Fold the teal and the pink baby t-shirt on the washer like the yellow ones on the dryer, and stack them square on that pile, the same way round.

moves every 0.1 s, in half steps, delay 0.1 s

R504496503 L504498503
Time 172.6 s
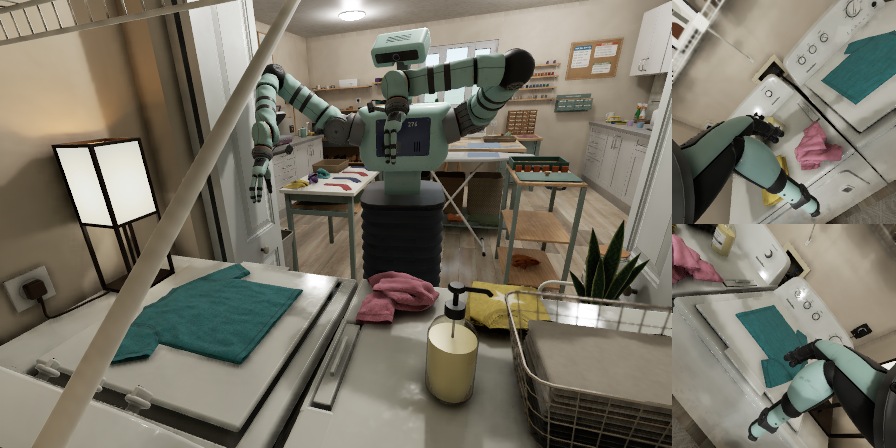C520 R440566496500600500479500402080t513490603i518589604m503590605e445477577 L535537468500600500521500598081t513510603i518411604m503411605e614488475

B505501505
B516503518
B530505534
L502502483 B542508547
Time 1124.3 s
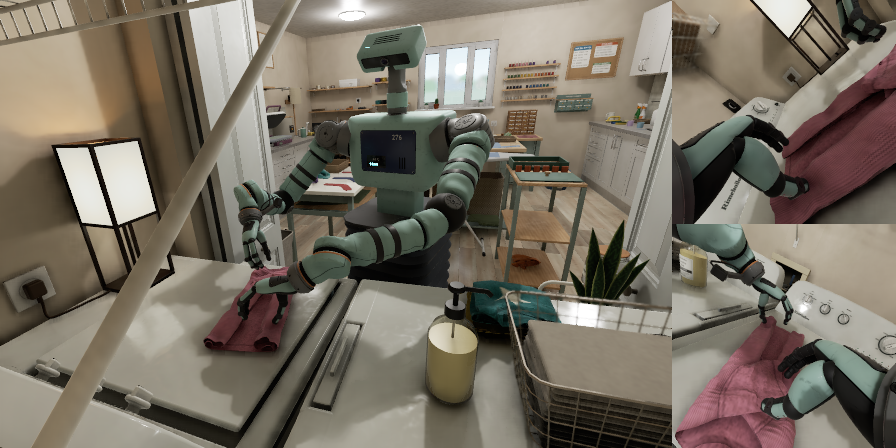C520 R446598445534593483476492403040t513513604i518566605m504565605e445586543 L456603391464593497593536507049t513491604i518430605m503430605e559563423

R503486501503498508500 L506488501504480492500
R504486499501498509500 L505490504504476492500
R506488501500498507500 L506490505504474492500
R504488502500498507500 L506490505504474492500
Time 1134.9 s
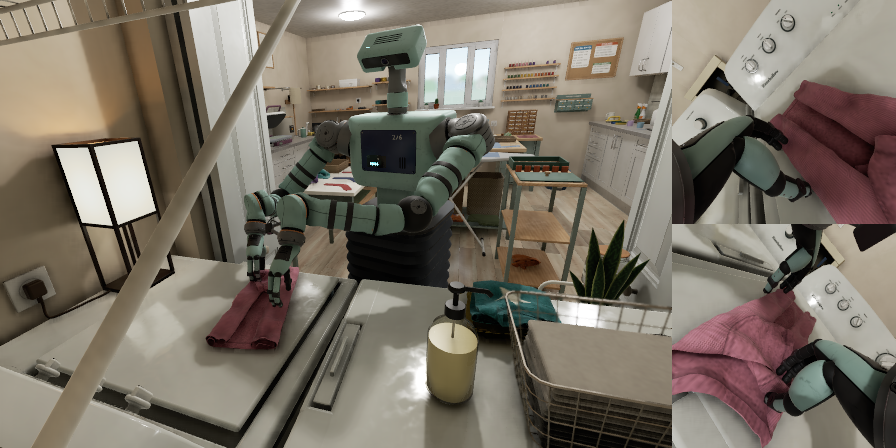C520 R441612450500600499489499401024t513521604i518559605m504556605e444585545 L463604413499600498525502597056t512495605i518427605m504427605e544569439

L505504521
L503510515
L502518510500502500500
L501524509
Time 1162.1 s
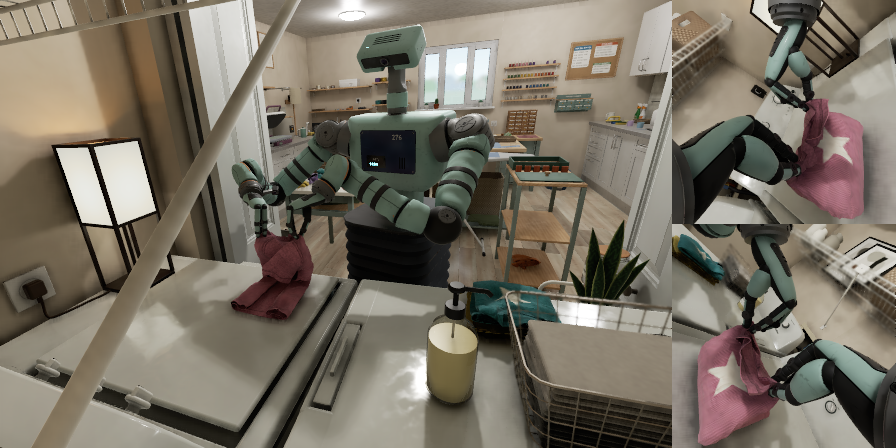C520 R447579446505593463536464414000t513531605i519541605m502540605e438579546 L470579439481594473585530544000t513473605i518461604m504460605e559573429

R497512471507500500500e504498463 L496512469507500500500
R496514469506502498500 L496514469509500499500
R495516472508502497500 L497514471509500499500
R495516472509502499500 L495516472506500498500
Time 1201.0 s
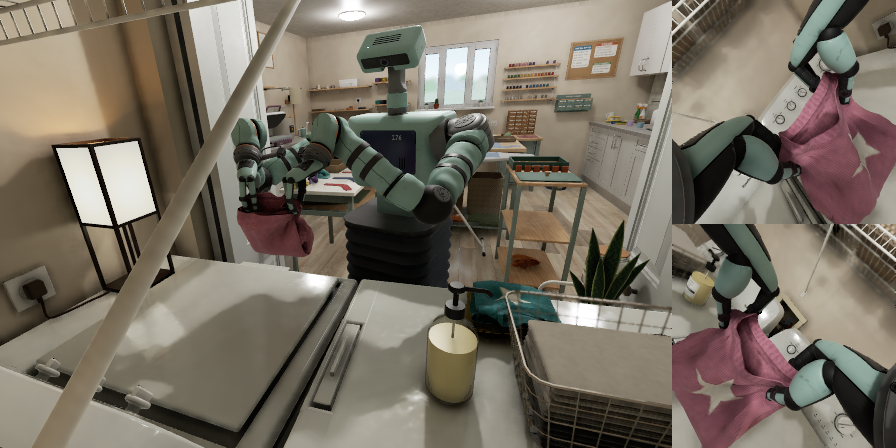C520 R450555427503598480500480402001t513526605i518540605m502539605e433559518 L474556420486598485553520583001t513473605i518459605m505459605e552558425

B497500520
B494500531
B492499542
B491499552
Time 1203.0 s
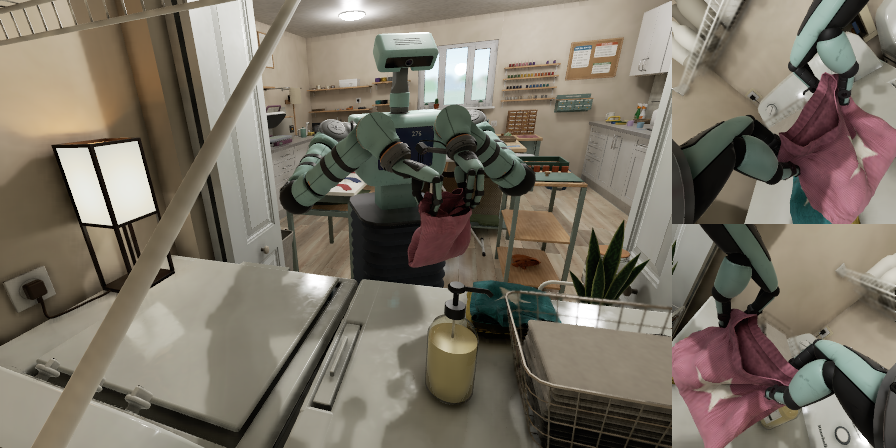C520 R545555403516598487567480429001t515526605i518540605m504538605e471559457 L568556414499598480483520596001t511473605i518459605m505459605e621558470

hold
hold
hold
hold
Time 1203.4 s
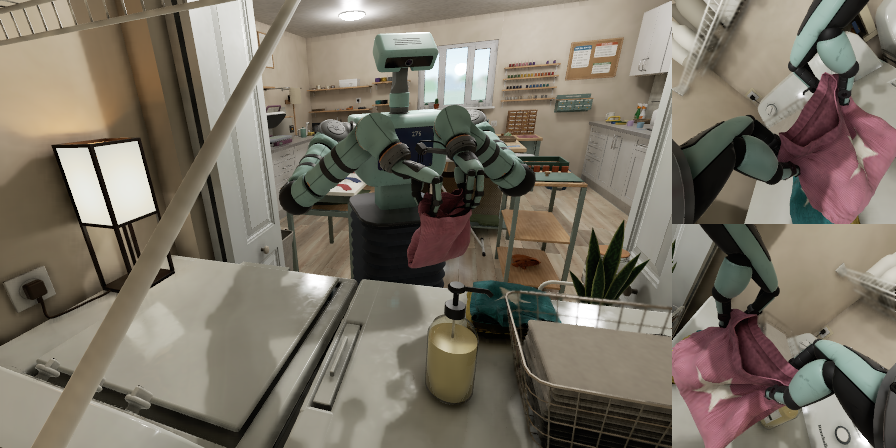C520 R544555403516598487567480428001t515526605i518540605m504538605e471559457 L567556414500598480483520596001t511473605i518459605m505459605e621558470

hold
hold
hold
hold
hold
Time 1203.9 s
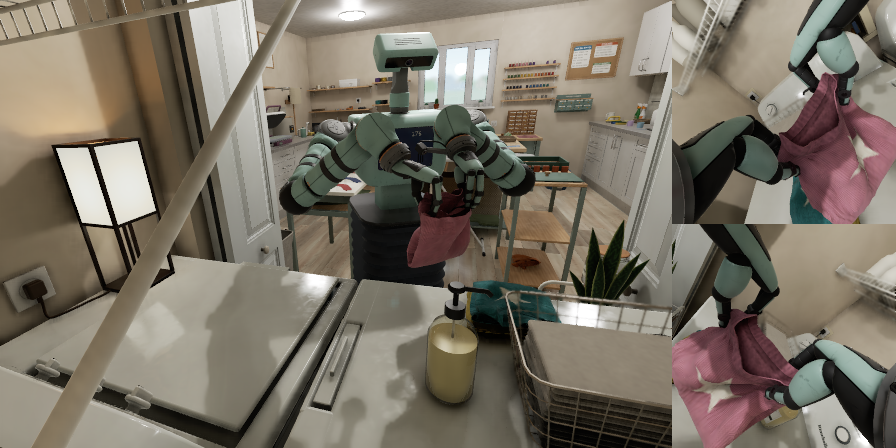C520 R545555403516598487567480428001t515526605i518540605m504538605e471559458 L567556414499598480483520596001t511473605i518459605m505459605e621558470

R505496507500502500500 L505496505500502500500
R509496509500504500500 L511496506500504500500
R513496510500506500500 L515496506500506500500
R514496512500506500500 L515498508500506500500
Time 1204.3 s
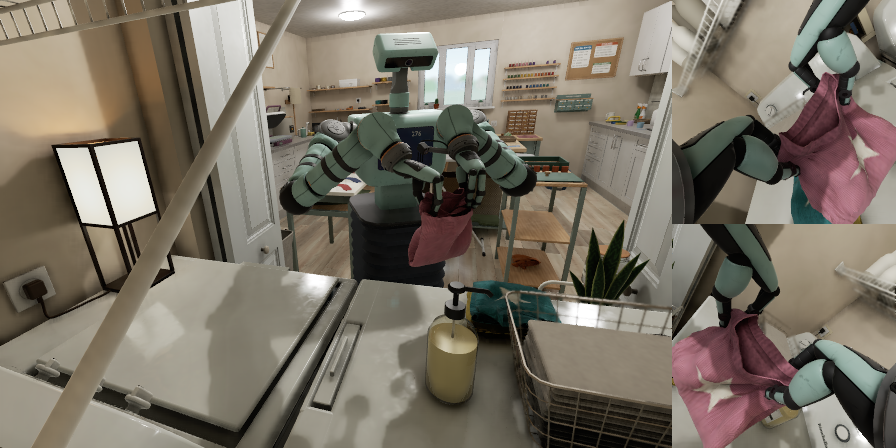C520 R545555403516598487565480427001t515526605i518540605m504538605e471559457 L569555414499598480485520597001t511473605i518459605m505459605e622558470

R514496512500506500500 L517498507500506500500
R512498512500506500500 L517496507500506500500
R514498512502508500500 L517496507502508500500
R514498512502508500500 L520498505502508500500
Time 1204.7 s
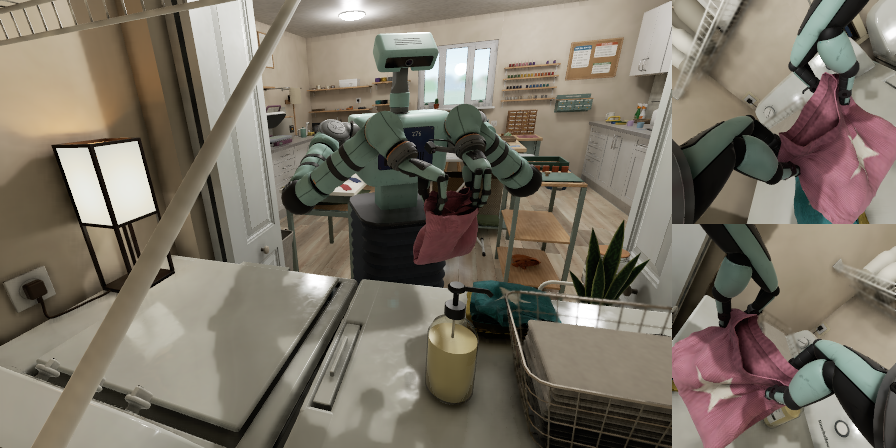C520 R548556405515598487562480424001t515526605i518540605m504538605e473558457 L572556415498598480490520598001t511473605i518459605m505459605e626559471

R516496512500508500500 L521498505500508500500
R518496515500508500500 L521498505500510500500
R518496515500510500500 L521496505500510500500
R518498515500510500500 L521496505500510502500
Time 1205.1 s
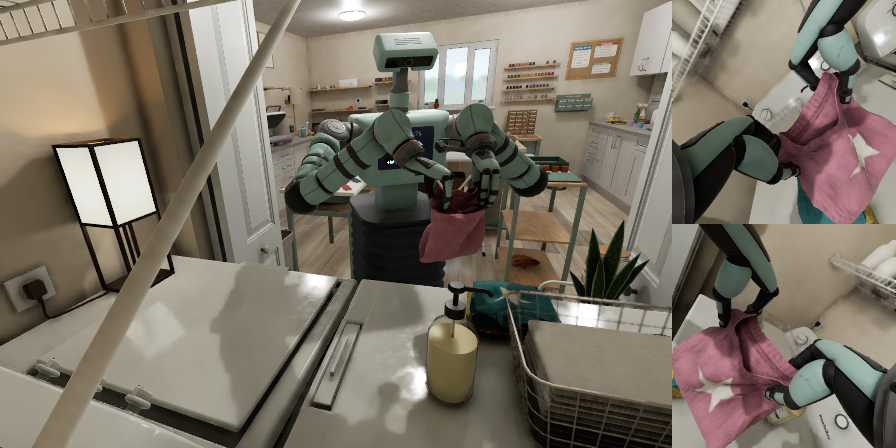C520 R552555408514598486556481420001t515526605i518540605m504538605e475558456 L576556416497598481497519598001t512473605i518459605m505459605e632560473

R520498515502510500500 L522498503502510502500
R518498513502510500500 L522498503502510500500
R519498511500510500500 L522498501500510500500
R520498513500512500500 L522498501500512500500
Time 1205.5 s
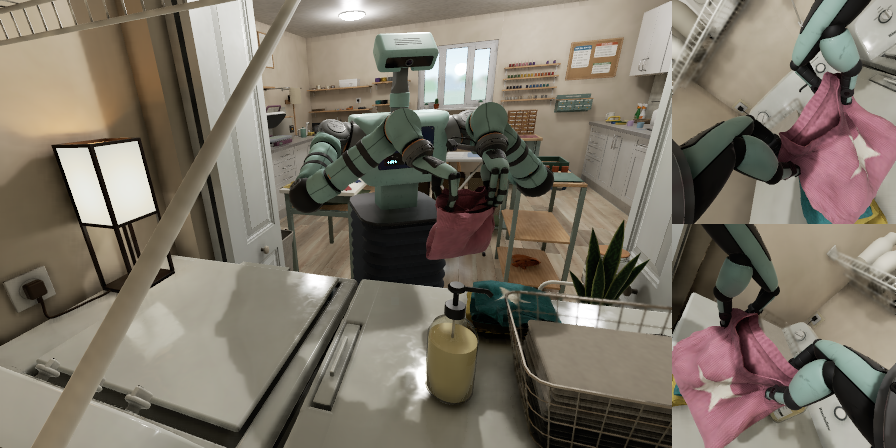C520 R556556410513598486550481415001t515526605i518540605m504538605e478557455 L581556416495598482504518598001t512473605i518459605m505459605e637561475

R520498513500512500500 L522498501500512500500
R521498511500512500500 L522498501500512500500
R521498511502512500500 L522498501502512500500
R521498509502512500500 L522498499502512500500
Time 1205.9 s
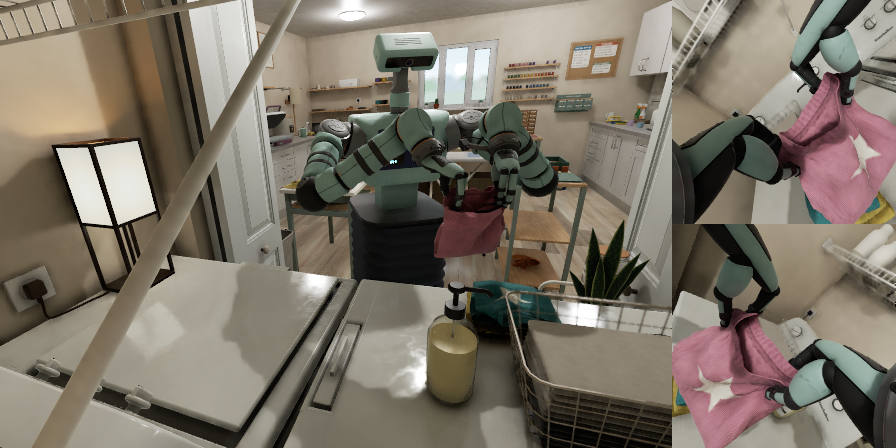C520 R560556412512598485542482411001t515526605i518540605m504538605e482556453 L586556415493598483513518597001t512473605i518459605m505459605e642562478

R521500509500512500500 L522500499500512500500
R519500507500512502500 L520500499500512500500
R519498507502512500500 L521498497500512500500
R520498505502512500500 L521498497502512500500
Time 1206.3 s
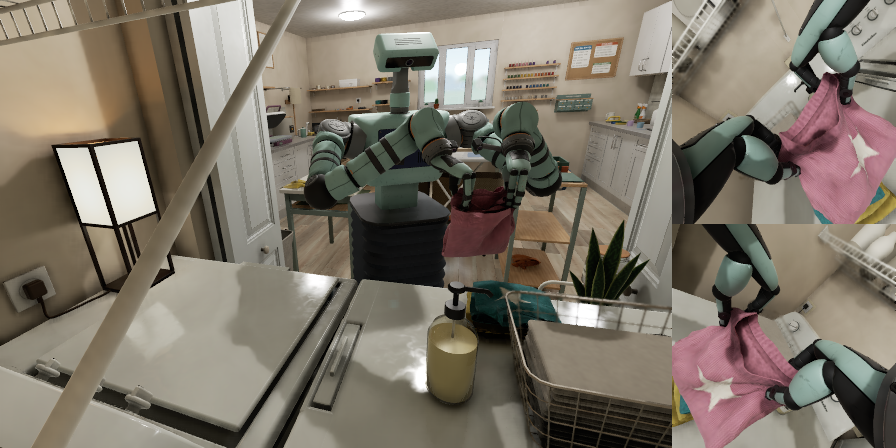C520 R565557413510598485534483407001t514526605i518540605m504539606e488554452 L591557415491598484522517596001t512473605i518459605m505459605e646562480

R518500505500512500500 L519500497502514500500
R518500505500514500500 L519500495500514500500
R518500503502514500500 L519500493500514500500
R520500503502514500500 L518500490502512500500
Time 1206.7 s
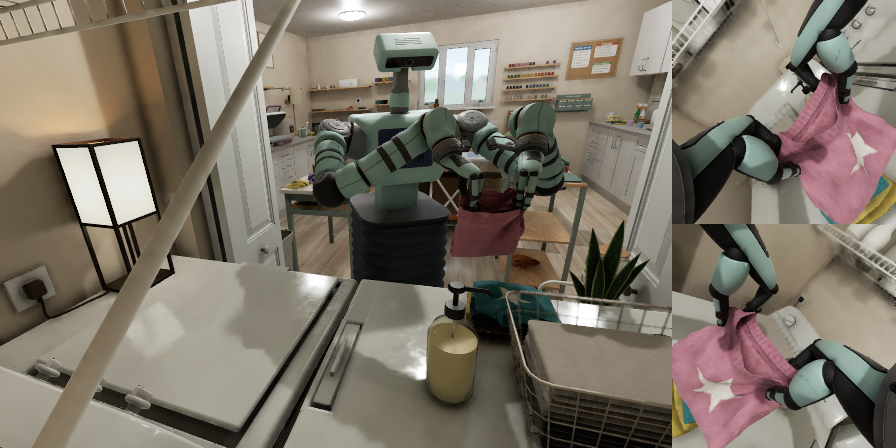C520 R569557414508599485524484404001t514526605i518540605m504539606e494553451 L595557413490598486532517593001t512473605i518459605m505459605e648563482

R520500503500514498500 L516500488502512500500
R518502503500514498500 L514502488500514500500
R516502502500512500500 L514504488500512498500
R514502502500512500500 L512502490502512498500
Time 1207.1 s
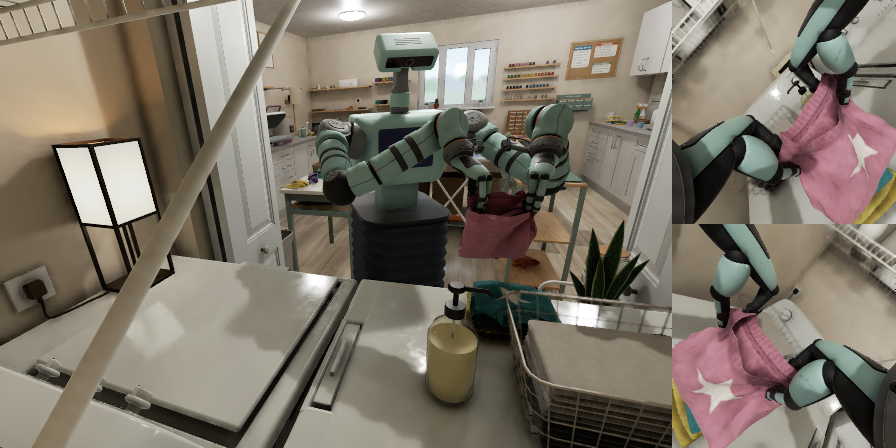C520 R574558414507599486514485402001t514526605i518540605m504539606e500552451 L599558410488599488541516590001t512473605i518459605m505459605e650563483

R514504502502512500500 L512502490502512500500
R512504502502512500500 L510502489500512500500
R512504502500512500500 L509504491500510500500
R510504501500512500500 L507504493500510500500
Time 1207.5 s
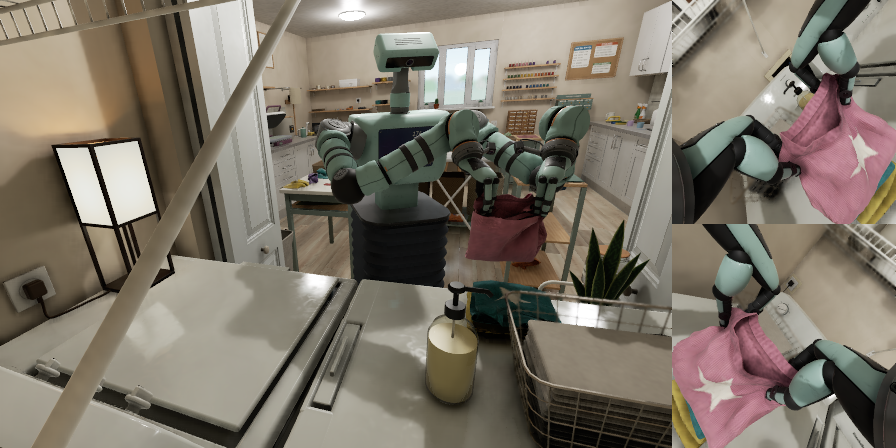C520 R577560413505599486505486401001t514526605i518540605m504539606e505551451 L602560407488599490549514586001t512473605i518459605m505459605e650562482

R510504501500510498500 L507504493500510498500
R508504501500508498500 L505504495500508498500
R506506501502506500500 L503506494502506500500
R504508503502506500500 L503508494502506500500
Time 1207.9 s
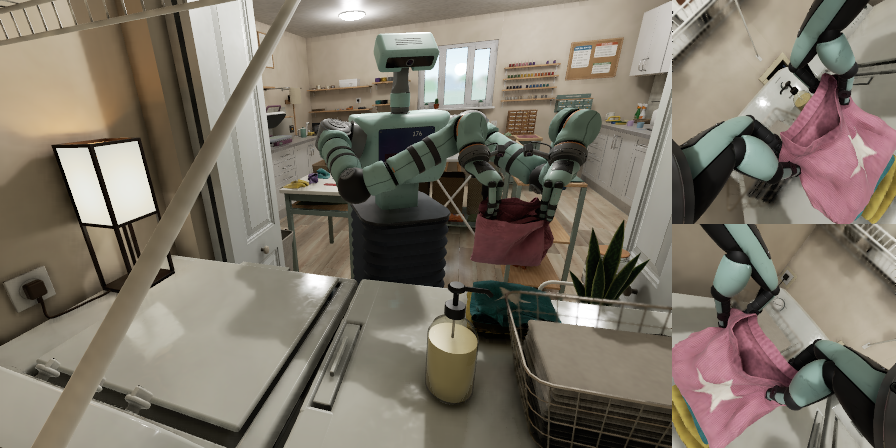C520 R579562413505599486498486401001t514526605i518540605m504539606e509551452 L604561405488599492555514583001t512473605i518459605m505459605e649562482

R502510500 L503510496
R502512500500504498500 L502512498500504498500
R502512502502504498500 L502512498500504498500
R502508502e502496498 L500508500502504498500
